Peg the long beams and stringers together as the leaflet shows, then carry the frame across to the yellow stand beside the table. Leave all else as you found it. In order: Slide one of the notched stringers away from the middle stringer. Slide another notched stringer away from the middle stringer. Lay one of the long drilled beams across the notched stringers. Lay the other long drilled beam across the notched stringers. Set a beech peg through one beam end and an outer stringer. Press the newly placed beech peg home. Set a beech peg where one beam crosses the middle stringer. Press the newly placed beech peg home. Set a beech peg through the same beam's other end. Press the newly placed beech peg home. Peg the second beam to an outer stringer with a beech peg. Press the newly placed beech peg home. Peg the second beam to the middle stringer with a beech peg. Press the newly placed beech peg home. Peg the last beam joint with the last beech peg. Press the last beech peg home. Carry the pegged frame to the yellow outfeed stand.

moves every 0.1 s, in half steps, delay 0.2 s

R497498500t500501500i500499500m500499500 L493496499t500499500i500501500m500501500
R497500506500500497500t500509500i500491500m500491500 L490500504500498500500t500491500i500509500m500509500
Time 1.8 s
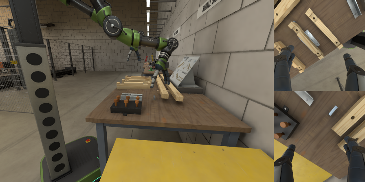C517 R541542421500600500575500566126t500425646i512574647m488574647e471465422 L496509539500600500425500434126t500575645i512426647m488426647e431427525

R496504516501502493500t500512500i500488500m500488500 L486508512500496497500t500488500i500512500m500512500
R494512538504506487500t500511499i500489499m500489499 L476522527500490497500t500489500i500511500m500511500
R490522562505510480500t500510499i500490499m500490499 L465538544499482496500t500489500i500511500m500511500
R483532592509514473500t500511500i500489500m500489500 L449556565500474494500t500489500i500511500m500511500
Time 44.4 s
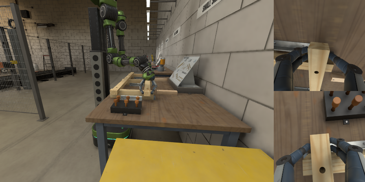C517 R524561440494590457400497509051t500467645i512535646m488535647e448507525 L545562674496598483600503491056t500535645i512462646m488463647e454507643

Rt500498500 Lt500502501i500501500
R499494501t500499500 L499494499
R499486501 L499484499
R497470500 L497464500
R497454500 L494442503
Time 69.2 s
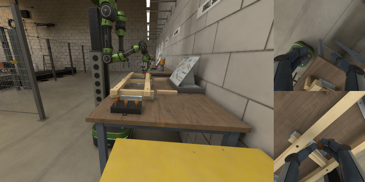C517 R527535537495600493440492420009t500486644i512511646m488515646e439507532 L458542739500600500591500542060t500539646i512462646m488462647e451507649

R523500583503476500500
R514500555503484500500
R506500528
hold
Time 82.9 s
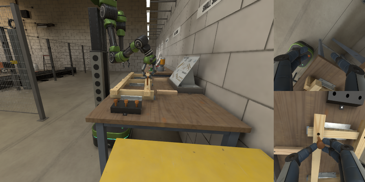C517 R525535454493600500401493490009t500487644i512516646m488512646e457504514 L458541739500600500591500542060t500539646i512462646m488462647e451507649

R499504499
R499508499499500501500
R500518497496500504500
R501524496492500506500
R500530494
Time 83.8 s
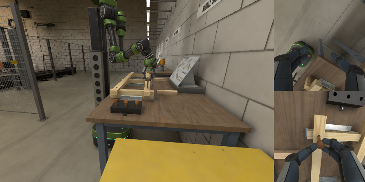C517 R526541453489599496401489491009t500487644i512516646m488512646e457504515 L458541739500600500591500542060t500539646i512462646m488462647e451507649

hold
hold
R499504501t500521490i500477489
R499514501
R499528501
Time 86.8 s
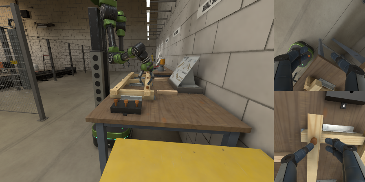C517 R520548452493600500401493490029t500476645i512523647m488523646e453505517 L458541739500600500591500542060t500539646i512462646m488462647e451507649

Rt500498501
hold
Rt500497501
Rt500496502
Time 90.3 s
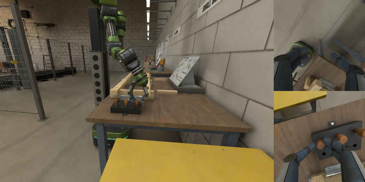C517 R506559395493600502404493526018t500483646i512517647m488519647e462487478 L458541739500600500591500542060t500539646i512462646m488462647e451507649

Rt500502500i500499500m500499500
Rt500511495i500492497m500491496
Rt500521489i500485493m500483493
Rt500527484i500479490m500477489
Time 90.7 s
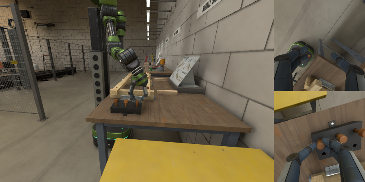C517 R506559395493600502404493526013t500486646i512515647m488517647e462487478 L458541739500600500591500542060t500539646i512462646m488462647e451507649

R497490500t500525486
R497478500
R497454503t500523487m500476489
R500426506
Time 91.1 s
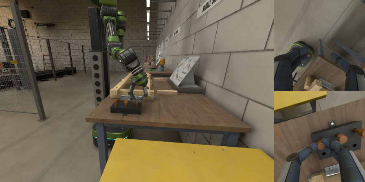C517 R506558395493600502404493526009t500488644i512513646m488517647e462488478 L458541739500600500591500542060t500539646i512462646m488462647e451507649

R503408523500496500500
R509406548500488500500
R517420589500476500500
R526436628500466500500
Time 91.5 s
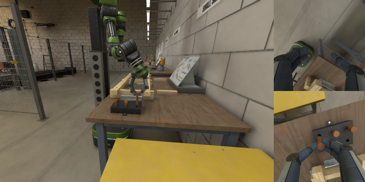C517 R507545398494600502403493524009t500488644i512513646m488516647e461490482 L458541739500600500591500542060t500539646i512462646m488462647e451507649

R530456659501458501500
R531472678501454501500
R527484685501452501500
R524494688503452500500
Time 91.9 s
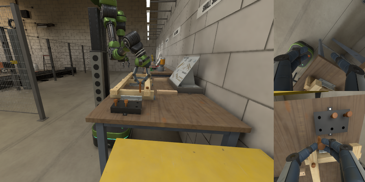C517 R512536422493600499400493502009t500488644i512513646m488516647e460499497 L458541739500600500591500542060t500539646i512462646m488462647e451507649

R522498688503452500500
R519500688503454500500
R515500689503454500500
R510502688503454500500
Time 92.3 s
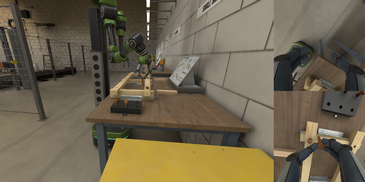C517 R517535454493600497404493474009t500488644i512513646m488516647e454505515 L458541739500600500591500542060t500539646i512462646m488462647e451507649

R508502688503454500500
R505502688503454500500
R499500688503454500500
R496500688503456500500
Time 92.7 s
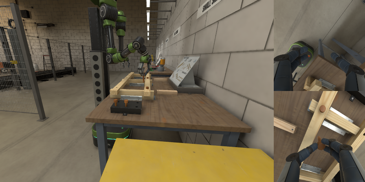C517 R519535486494600496414493449009t500488644i512513646m488516647e444507529 L458541739500600500591500542060t500539646i512462646m488462647e451507649

R491502688503456500500t500522488
R488502688503456500500
R483502687503454500500
R482502686503456500500
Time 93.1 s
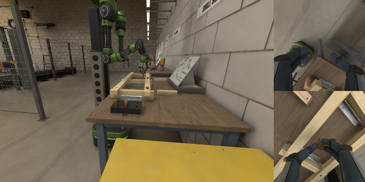C517 R519535518495600494430492429009t500488644i512513646m488516647e433507535 L458542739500600500591500542060t500539646i512462646m488462647e451507649

R476502686503456500500
R474502686503456500500
R471500686504454499500
R468500686504454499500
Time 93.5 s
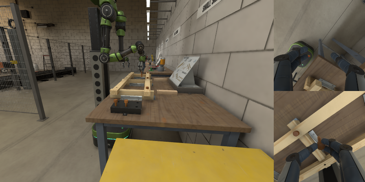C517 R516535550496600492451491413009t500488644i512513646m488516647e429506530 L458542739500600500591500542060t500539646i512462646m488462647e451507649

R465502686504454501500
R459502683504454501500
R457502683504454501500
R451500683503454500500
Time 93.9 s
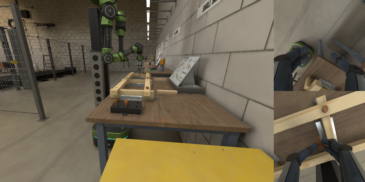C517 R511535581498600492476492403009t500488644i512513646m488516647e437507529 L458542739500600500591500542060t500539646i512462646m488462647e451507649

R448500683503454500500
R445500681503454500500t500522489m500475488
R442500681504452501500
R438500679503452503500
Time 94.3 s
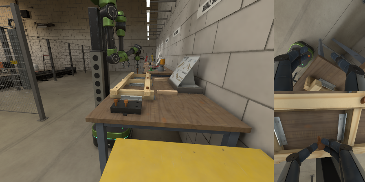C517 R503535612501600492503492400009t500488644i512513646m488516647e448506539 L458542739500600500591500542060t500539646i512462646m488462647e451507649

R434500678503452503500
R432498674501452501500
R433498661503454500500
R439498641503458500500
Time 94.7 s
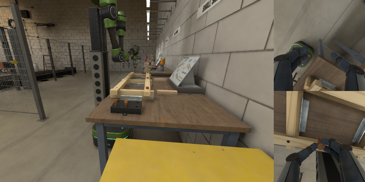C517 R494535642502600492530492405009t500488644i512513646m488516647e456502558 L458542739500600500591500542060t500539646i512462646m488462647e451507649

R451498611503466500500
R463498578503476500500
R477498547504486501500
hold
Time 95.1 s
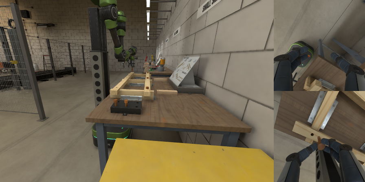C517 R485535664504600493550492414009t500488644i512513646m488516647e459495574 L458542740500600500591500542060t500539646i512462646m488462647e451507649

hold
hold
R499500499
hold
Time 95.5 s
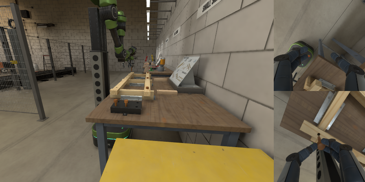C517 R484535666504600495552493415009t500488644i512513646m488516647e459494576 L458542739500600500591500542060t500539646i512462646m488462647e451507649

hold
hold
hold
R497498494
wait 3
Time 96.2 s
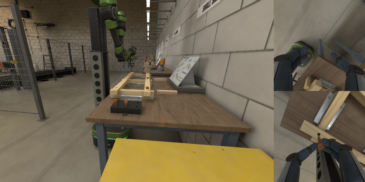C517 R484535666504600495552494415009t500488644i512513646m488516647e459494575 L458542739500600500591500542060t500539646i512462646m488462647e451507649

R500502500497500500500
R501508501
R504516504493500502500
R507526504492500500500
R506530503492500500500
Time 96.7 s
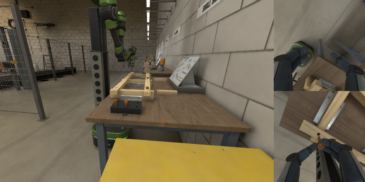C517 R484536666503600493552493415009t500488644i512513646m488516647e460494576 L458542739500600500591500542060t500539646i512462646m488462647e451507649

R503532500
R500524500
R499518499
hold
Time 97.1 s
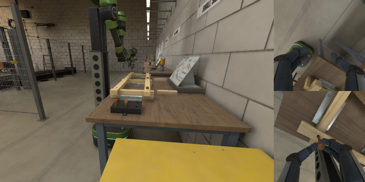C517 R485541667503599489552489415009t500488644i512513646m488516647e460492578 L458542739500600500591500542060t500539646i512462646m488462647e451507649

hold
hold
Rt500521489m500475487
hold
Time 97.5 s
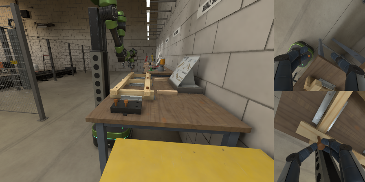C517 R485543667503599489552489415009t500488644i512513646m488516647e460492578 L458542739500600500591500542060t500539646i512462646m488462647e451507649

R499500499
R499506499
R499514499
R500528497
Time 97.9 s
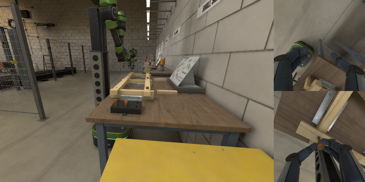C517 R485543667503599489552489415009t500487645i512512646m488516646e460492578 L458542739500600500591500542060t500539646i512462646m488462647e451507649

R500540497
R499550496
R499552496
R499548496
